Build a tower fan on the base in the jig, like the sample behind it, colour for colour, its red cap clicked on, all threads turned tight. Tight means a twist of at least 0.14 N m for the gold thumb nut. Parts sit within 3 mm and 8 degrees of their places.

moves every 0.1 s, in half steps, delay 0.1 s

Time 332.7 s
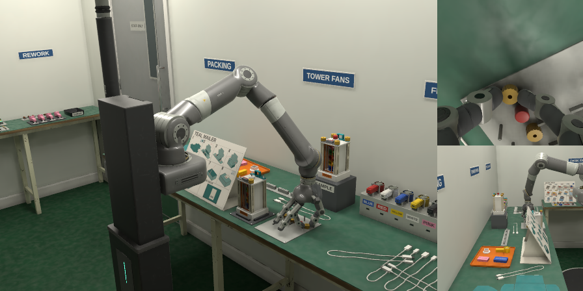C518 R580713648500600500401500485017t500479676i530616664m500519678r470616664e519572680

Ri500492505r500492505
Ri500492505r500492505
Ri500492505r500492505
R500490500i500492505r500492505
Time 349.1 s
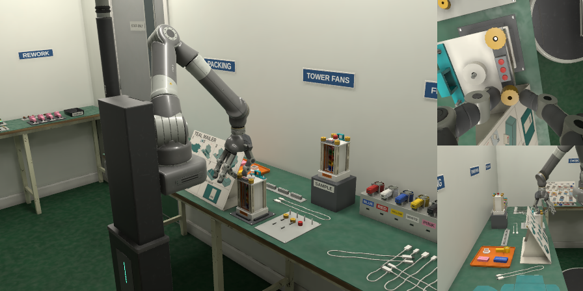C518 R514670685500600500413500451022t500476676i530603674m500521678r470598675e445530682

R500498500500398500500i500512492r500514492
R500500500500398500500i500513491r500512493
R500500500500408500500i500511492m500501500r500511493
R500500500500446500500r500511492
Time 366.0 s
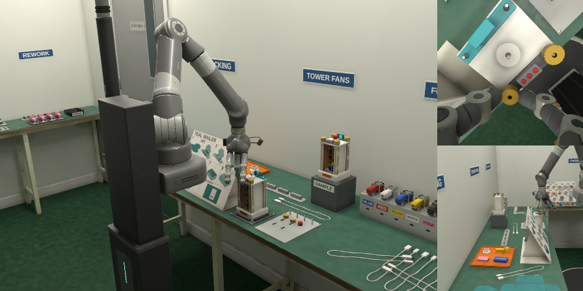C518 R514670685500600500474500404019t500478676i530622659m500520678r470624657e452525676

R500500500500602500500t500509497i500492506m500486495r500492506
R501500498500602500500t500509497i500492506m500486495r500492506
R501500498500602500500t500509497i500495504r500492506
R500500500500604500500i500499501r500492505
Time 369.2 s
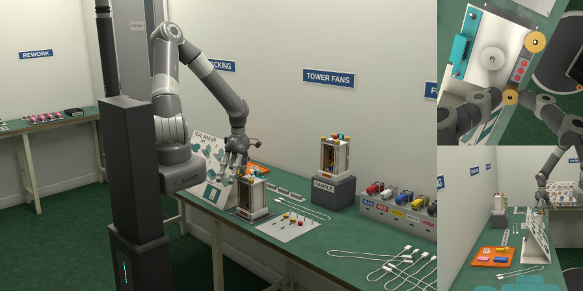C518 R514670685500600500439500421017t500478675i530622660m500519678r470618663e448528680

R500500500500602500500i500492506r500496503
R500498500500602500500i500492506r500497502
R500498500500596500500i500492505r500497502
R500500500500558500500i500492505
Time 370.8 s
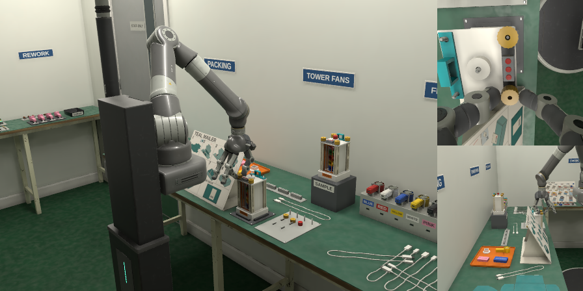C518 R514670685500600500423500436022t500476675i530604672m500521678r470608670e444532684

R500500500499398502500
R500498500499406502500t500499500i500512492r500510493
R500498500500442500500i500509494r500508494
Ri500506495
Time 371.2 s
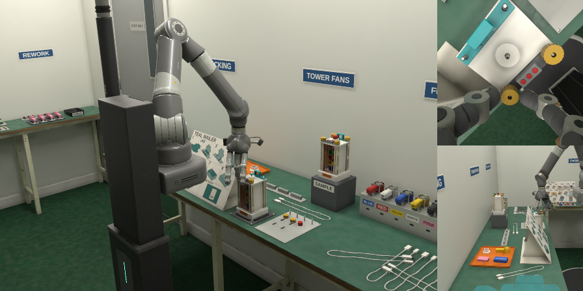C518 R514670685500600500480500402023t500476675i530614665m500522678r470616664e453524676

R497500501500498500500i500505496m500501500r500503497
Ri500505496r500505496
Rt500503500i500505496m500496500r500507494
Rt500504500m500495500
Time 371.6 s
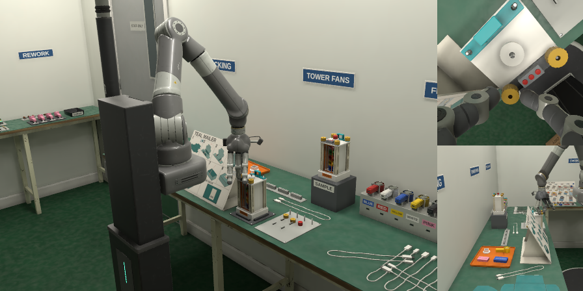C518 R514670685500600500489500401024t500475675i530623658m500522678r470620662e454524675

R500502500500510500500m500495500
R502502501500546500500t500499500m500499499
R500500500500582500500t500502499i500499501m500494498r500499500
R500500500500598500500t500506498i500495504m500488496r500495504
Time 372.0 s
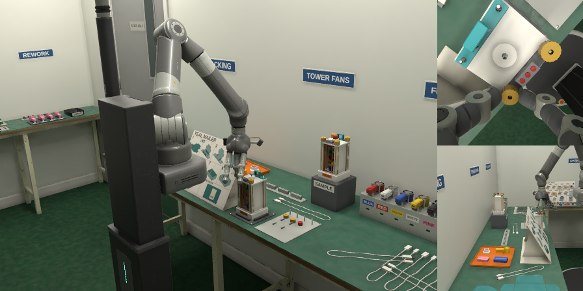C518 R514670685500600500465500406020t500477676i530625657m500520678r470624657e452525676

R500500500500602500500t500509497i500491508m500485495r500493506
R502500501501604498500m500487495r500492506
R502500501501604498500t500509497i500492506m500486495r500492506
R500500500500602500500i500492506r500492506
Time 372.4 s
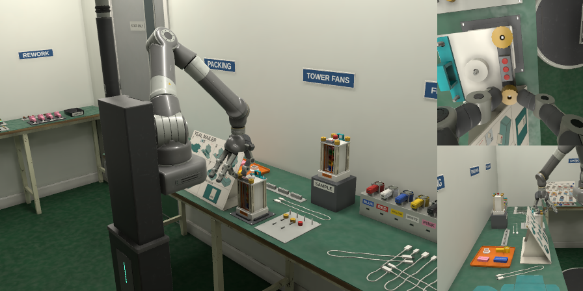C518 R514670685500600500409500460016t500478675i530617664m500518678r470616664e443533685

R500500500500594500500i500492506r500492505
R500500500500558500500i500492505r500492505
Ri500497502r500492505
R501500498i500499501m500487495r500492505
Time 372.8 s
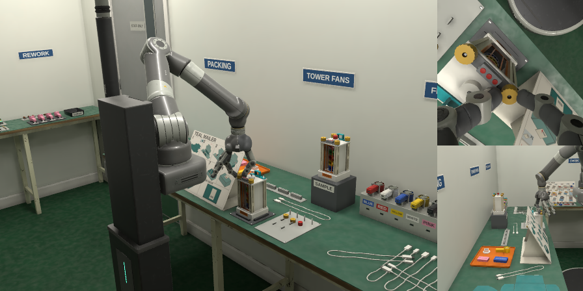C518 R514670686500600500401500513016t500478675i530608670m500518678r470607670e435543692

Ri500498501r500492504
R501500498500500500500t500507498i500498501m500490496r500496502
Rt500502499i500501499m500497499r500502499
R501500498500492500500t500499500i500503498m500501500r500506497
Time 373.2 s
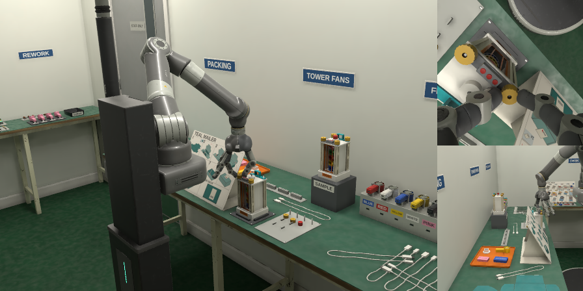C518 R514670686500600500401500514017t500478675i530601674m500518678r470599675e435542692

R501500498500456500500t500498500m500502500e522472480
R500500500500418500500t500497500
R500500500500400500500
R500500500500398500500t500499500
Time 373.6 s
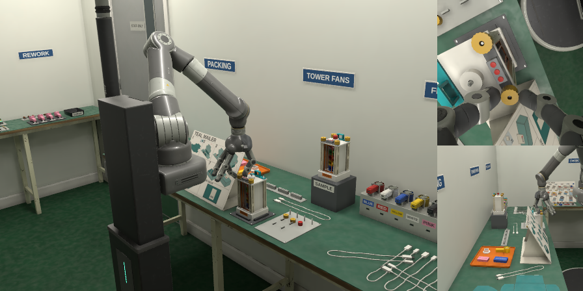C518 R515670685500600500404500471022t500476675i530601675m500521678r470604672e439537688

R500500500500398500500t500501500i500508495m500502500r500503498
R500498500500398500500
R500498500500398500500t500501500i500510494r500505497
R500500500500406500500i500514490r500511493
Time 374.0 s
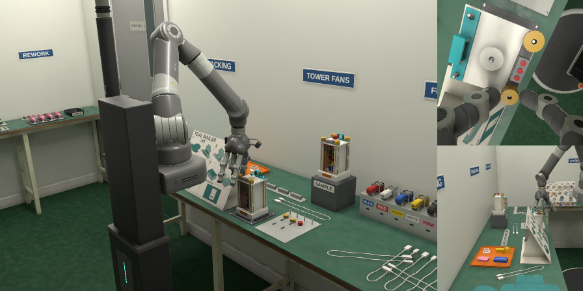C518 R514670685500600500454500411023t500476675i530606672m500522678r470607670e449528680

R500500500500442500500t500499500i500511492r500511492
Ri500510492r500510492
R498500499500498500500i500506495
R500500500i500505496r500510491
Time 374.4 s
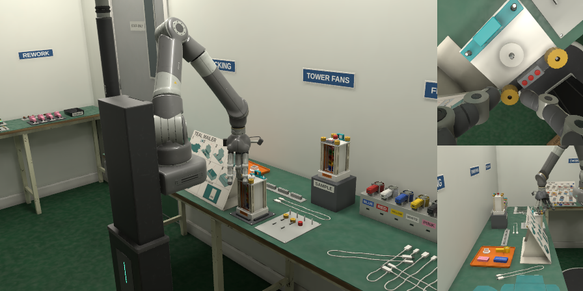C518 R514670685500600500488500401024t500475675i530618663m500522678r470615665e454524675

Ri500505496
Ri500504496r500509492
Rr500505496
Rt500504500m500495500r500504496
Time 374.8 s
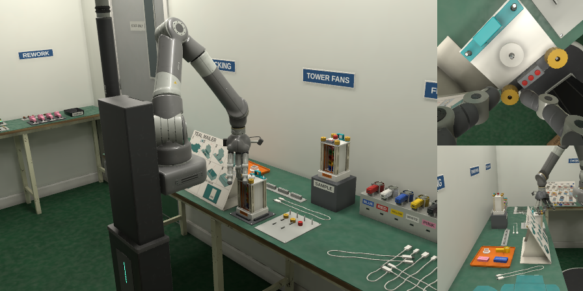C518 R514670685500600500488500401024t500475675i530622660m500522678r470621660e454524675

hold
R498500499500524500500r500502498
R498500499500566500500t500499500m500498499
R500500500500594500500t500503499i500503497m500493498r500498502
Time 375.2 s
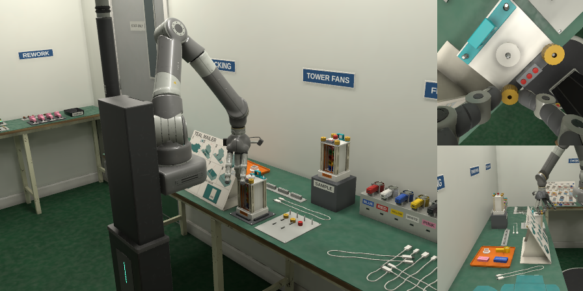C518 R514670685500600500474500404019t500477676i530620661m500519678r470624657e453524675

R500500500500602500500t500507497i500499501m500488495r500493506
R500500500500602500500t500510497i500495504m500486495r500493506
R500500500500602500500i500493505r500492506
R500498500500602500500i500493505m500487495r500492506
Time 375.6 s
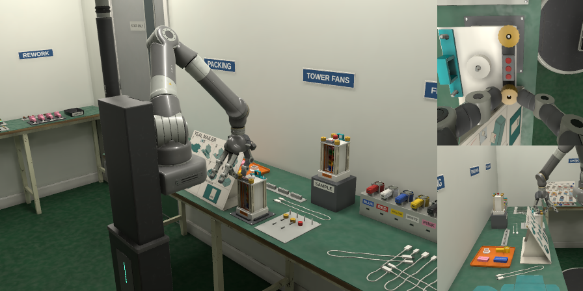C518 R514670685500600500413500450017t500478675i530616664m500518678r470619662e444532684

R500498500500602500500t500509497i500493505r500492506
R501500498500578500500i500492505r500492505
R500500500500536500500r500492505
Rr500492505
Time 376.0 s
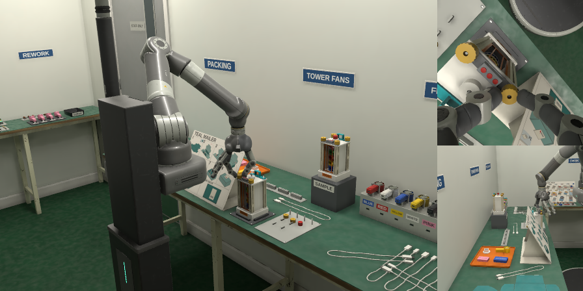C518 R514670686500600500401500513017t500478676i530607671m500518678r470608669e435542692

Ri500495502r500492505
Ri500495502r500493504
R501498498t500505499i500499501m500493498r500499501
Rt500501500i500504498m500500501r500504497
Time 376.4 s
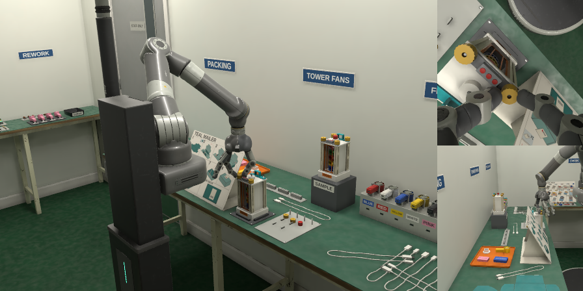C518 R514670686500600500401500514017t500478676i530601673m500518678r470601674e435543692

R501500498499476502500t500498500m500501500r500505497
R501500498499434502500t500497500i500502499m500502500
R501500498500406500500m500502499e541448461
R501500498500398500500
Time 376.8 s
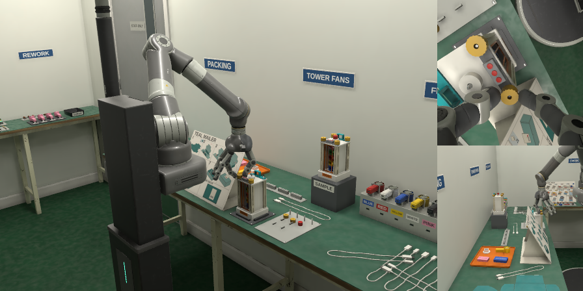C518 R514670685499600500402499480021t500476676i530605672m500520678r470605672e438539690

R500498500500398500500t500501500
R499498502500398500500t500501500i500509494m500501500r500509494
R500500500500398500500t500501500i500513491m500501500r500514490
R500500500500398500500t500499500i500513490m500501500r500515489
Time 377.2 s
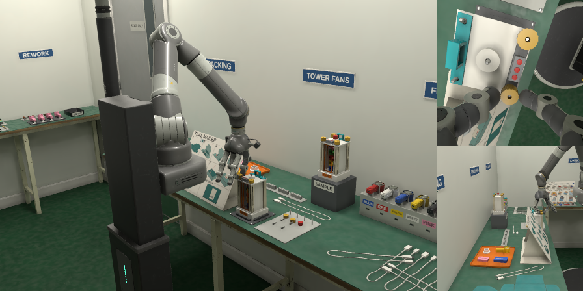C518 R514670685500600499445500416022t500476676i530609669m500521678r470609669e447529681

R500500500502422501500t500499500i500511491m500501500r500511492
R500498500502464501500
R500500500500492500500i500505496r500503497
Ri500503498
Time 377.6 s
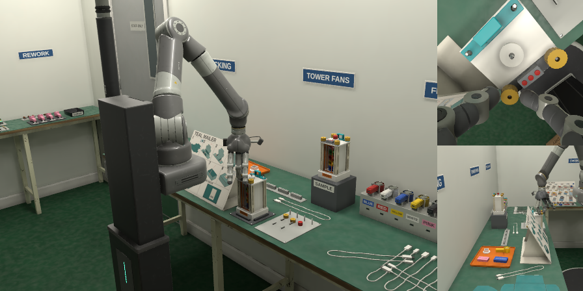C518 R514670685500600500489500401024t500475676i530622659m500522678r470623659e454523674

R500500500r500502498
Rt500505500i500501499m500495500
hold
R500500500500524500500t500505500
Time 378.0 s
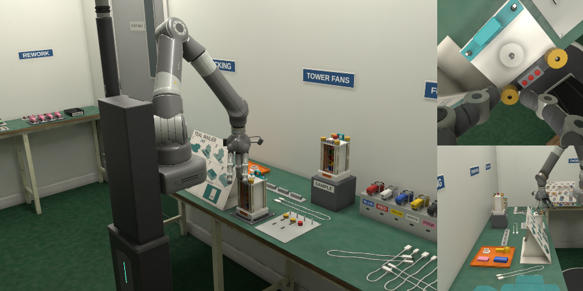C518 R514670685500600500489500401020t500477676i530624658m500520678r470625657e454524674

R500500500500566500500t500502499i500501499m500497499r500499501
R498500499500594500500t500505497i500499501m500491496r500494505
R500500500500602500500t500509496i500495504m500486494r500493506
R500500500500602500500i500492506m500487495r500492506
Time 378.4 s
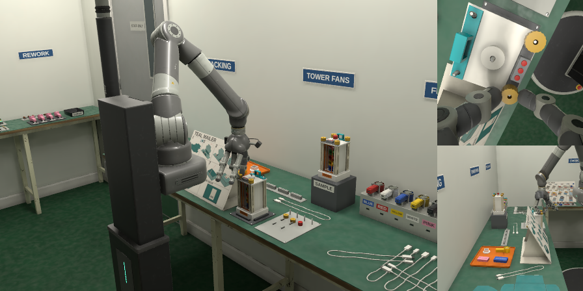C518 R514670685500600500440500420018t500478676i530621661m500519678r470622659e449527679

R500500500500602500500t500510497i500491507m500487495r500492506
R500500500500604500500t500509497i500492506r500492506
R500500500500602500500i500492505r500492505
R500498500500578500500i500495503r500492505
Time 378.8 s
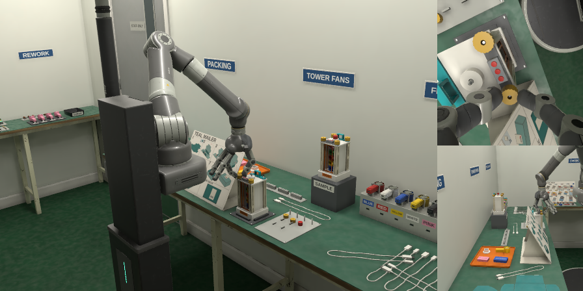C518 R514670685500600500401500488016t500479675i530611668m500518677r470612667e440537688

R500498500500536500500i500496502r500492505
R501500498500508500500i500494503r500492505
Ri500494503r500492505
Ri500494503r500493504
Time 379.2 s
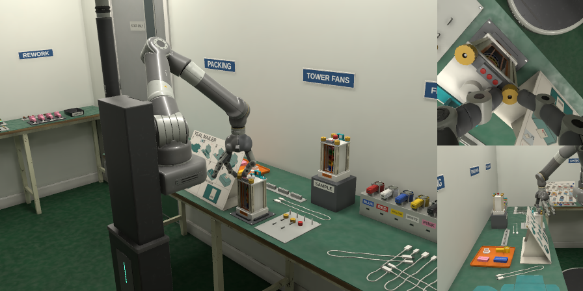C518 R514670685500600500401500514017t500479675i530603672m500518677r470603673e435542692

Rt500504499i500499501m500493498r500499501
Rt500501500i500504498m500500501r500504497
R498500499500476500500t500498500i500504498m500501500r500505497
R498500499500434500500t500498500m500502500
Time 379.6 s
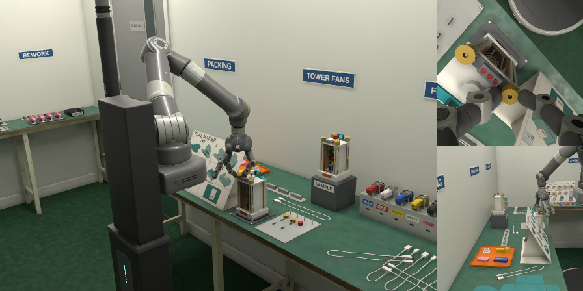C518 R514670685500600500401500511018t500478676i530603673m500520678r470601674e435542692

R501500498499406502500m500501499
R500500500499398502500
R499500502500398500500
R500498500500398500500
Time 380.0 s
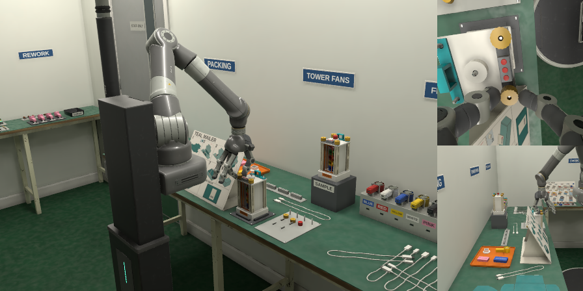C518 R514671685499600500417499444021t500476676i530604672m500520677r470603672e443534686

R501498498500398500500
R500500500500398500500
R500500500500422500500
R500498500500464500500
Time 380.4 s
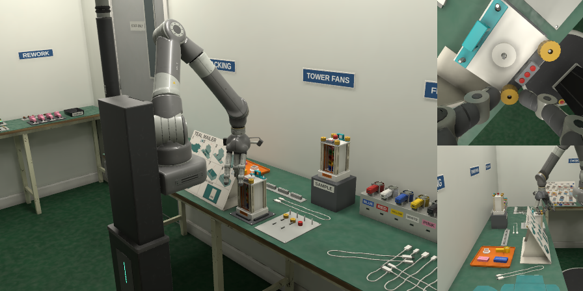C518 R514670685500600499480499402021t500476676i530604672m500521677r470603672e451525677

hold
hold
Ri500507495m500501500r500507496
Rt500505500i500521485m500497501r500521485
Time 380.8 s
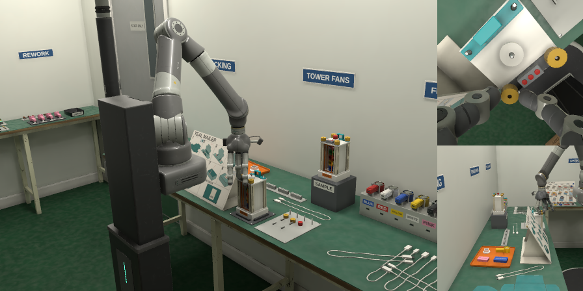C518 R514670685500600499488499401021t500476676i530604672m500521677r470604672e453524675

R500500500502500501500
R500502500502524501500t500501500
R500502500500566500500t500502499i500503497m500496498r500504497
R500500500500594500500t500506498i500498502m500490496r500494504
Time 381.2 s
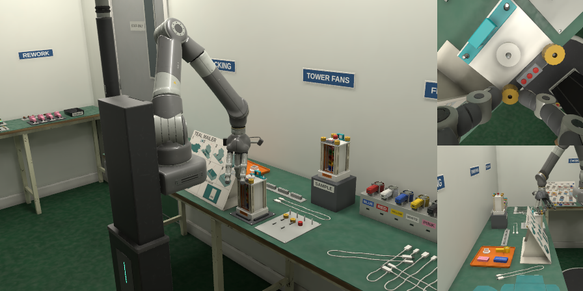C518 R514670685500600500474500403019t500478676i530623659m500520679r470623658e453524675

R500500500500602500500t500509496i500493506m500487494r500493506
R500500500500602500500i500491507r500492506
R500500500500602500500t500510497i500491507m500486495r500492506
R500500500500602500500i500493505r500492506
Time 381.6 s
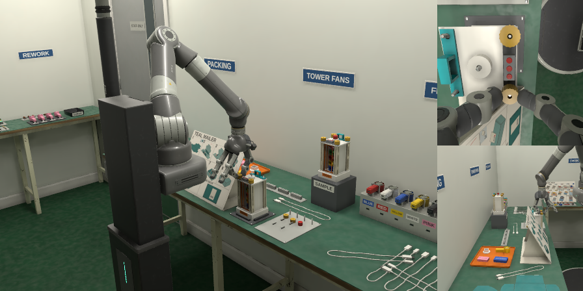C518 R514670685500600500414500450017t500479675i530615665m500518677r470616664e444532684

R501500498500604500500i500494504r500492505e460548537
R501500498500578500500i500495503r500492505
R500500500500536500500i500495503r500492505
Ri500495503r500492505
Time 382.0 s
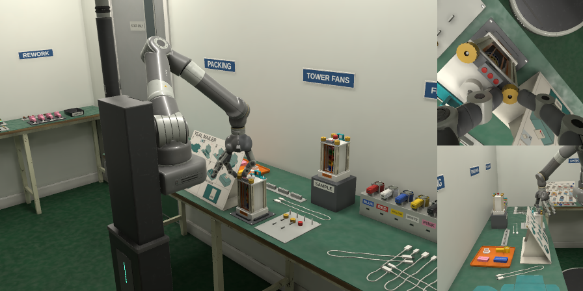C518 R514670686500600500401500513016t500479676i530608670m500519678r470606671e436542692

Ri500495503r500493504
hold
R499500497t500505499i500499500m500493498r500500499
Rt500499500i500503498m500499500r500503498
R499500497499476502500t500499500i500503498m500501500r500504498
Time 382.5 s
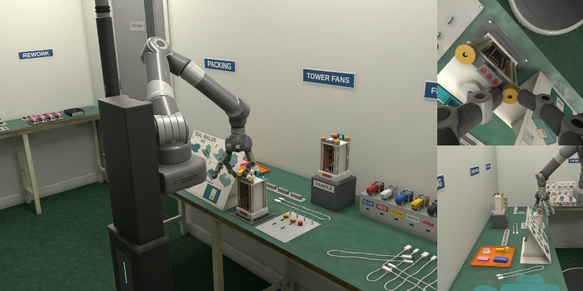C518 R514670686500600500401500513017t500479676i530602673m500519678r470598675e435542692

R499500497497434501500t500497500m500503500
R501500498500406500500
R500500500500398500500
R500500500500398500500
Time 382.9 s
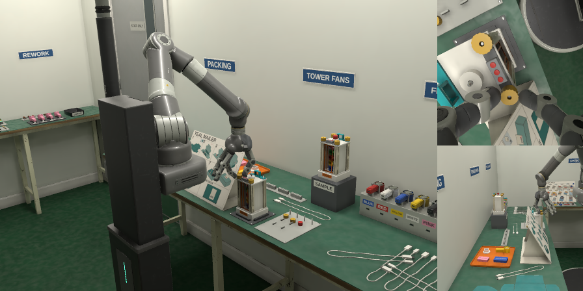C518 R514670685500600500405500470022t500476676i530605671m500521678r470603673e440536688

R499500502500398500500
R500498500500398500500
R500498500500398500500i500504498r500504498
R500500500500422500500i500511493r500513492
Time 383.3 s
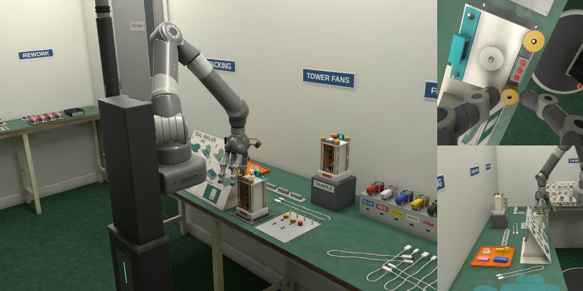C518 R514670685500600500454500411023t500476676i530605671m500522678r470603673e449527679

R500500500500464500500i500514490r500515490
Rr500512491
R500500500i500508493r500508493
Ri500506495r500507494
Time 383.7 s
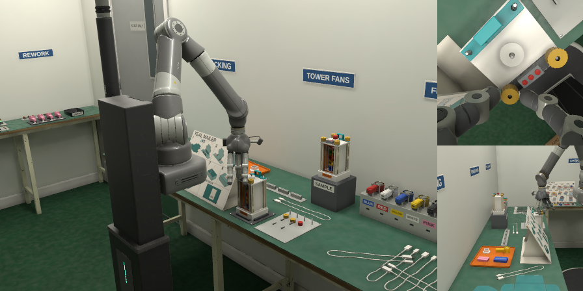C518 R514670685500600500489500401023t500476676i530618663m500522678r470617664e453524675

Rt500501500m500498500r500506495
Rt500504499i500500499m500494498r500501499
R500500500500524500500t500504500i500501499m500497500r500501499
R500500500500566500500t500503499i500501499m500497499
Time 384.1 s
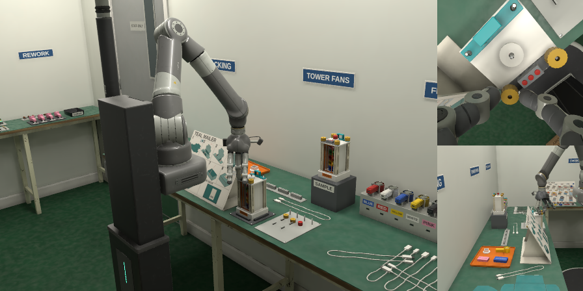C518 R514670685500600500488500401021t500476676i530623658m500520678r470624658e453524675

R500500500500594500500t500505498i500497503m500492497r500497503
R500500500500602500500t500509497i500493506m500486495r500493506
R501500498500602500500t500509497i500493506
R501500498500602500500t500509497i500492506m500486495r500492506e462538536
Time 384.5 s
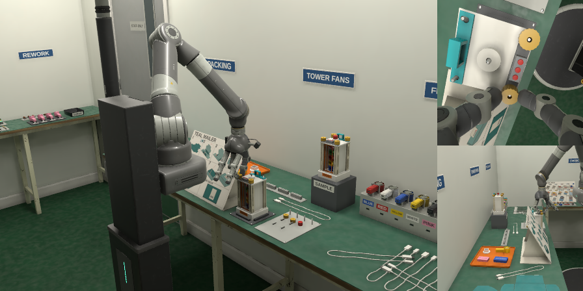C518 R514670685500600500432500427017t500478676i530621660m500519677r470621660e446530682

R500500500500602500500i500492506r500492506
R500500500500602500500i500492506r500492506
R500498500500580500500i500492505r500492505
R500498500500538500500i500492505r500494504
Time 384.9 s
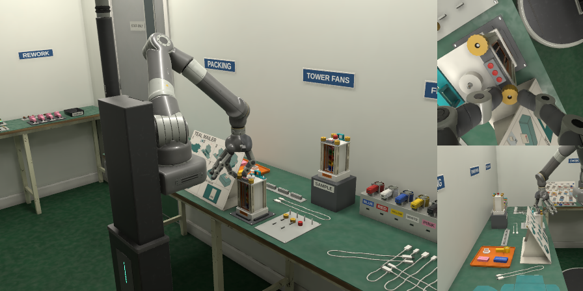C518 R514670685500600500400500497017t500478676i530612667m500518677r470611668e437540690

R501500498
Ri500493504r500495503
Rr500497502
hold
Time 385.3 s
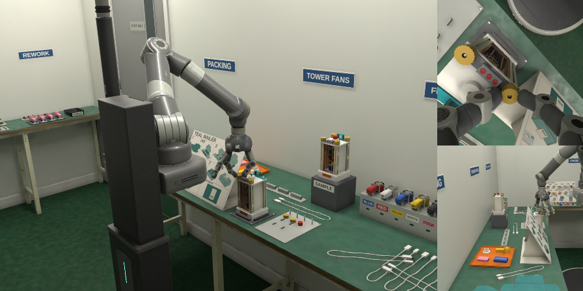C518 R514670685500600500401500514017t500478676i530604672m500518677r470605672e435543692

Rt500505499i500500499m500493498
Rt500499500i500503498m500499500r500501499
R501500498500476500500t500498500m500501500
R501500498500434500500t500498500m500502500
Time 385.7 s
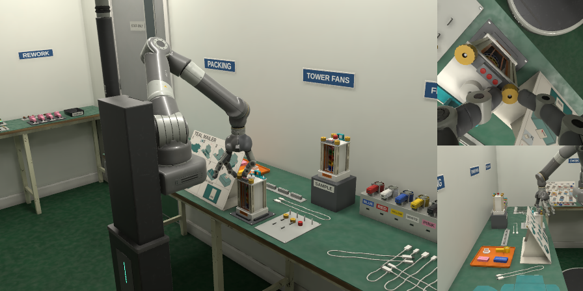C518 R514670685500600500401500511018t500478676i530602673m500519678r470603673e435542692

R501500498500406500500i500501500
R500500500500398500500
R499500502500398500500
R500498500500398500500i500503498r500504498
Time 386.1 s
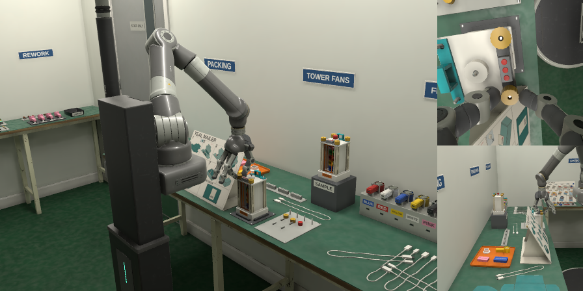C518 R514671685500600500417500444022t500476676i530604672m500521678r470604672e442534686

R500498500500398500500i500506496m500501500r500506496
R500500500500398500500
R500500500500422500500t500499500i500509494r500508494
R500498500500464500500i500511492m500501500r500510492
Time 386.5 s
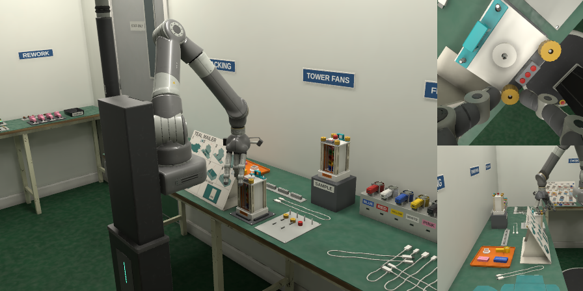C518 R514670685500600500480500402022t500476676i530609669m500522678r470610669e451525677

Ri500511491r500511492
Ri500509493r500509493
Ri500506495r500506495
Rt500505500i500504496m500495500r500503497
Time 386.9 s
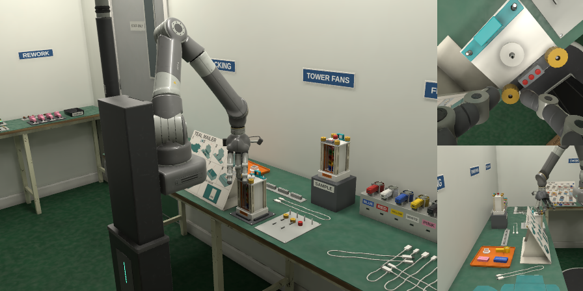C518 R514670685500600500489500401024t500475676i530620660m500522678r470622660e453524675

R500502500i500502498
R500502500499524502500t500505500
R500500500499566502500t500502499i500500501m500496498r500502498
R500500500500594500500t500505497i500495504m500491496r500499501
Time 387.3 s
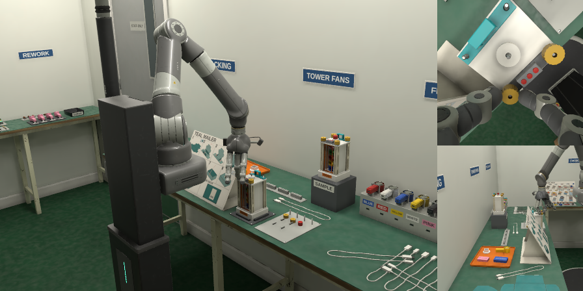C518 R514670685499600500474500403019t500478676i530625657m500520678r470622660e453525676

R500502500501602498500t500508496i500493506m500486494r500495504
R500500500500604500500i500492506m500487495r500492506
R500500500500604500500t500509497i500492506m500486495r500492506e462540536
R500500500500602500500i500492506r500492506
